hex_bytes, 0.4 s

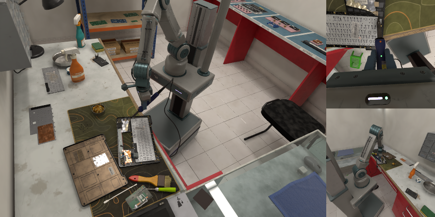R -11 757 766, 9 100 3, -33 0 94, 20. Base. Camera 1615, 8 71 70, 99 -12 0

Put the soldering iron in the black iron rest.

8158217A4800800800FD7800800800
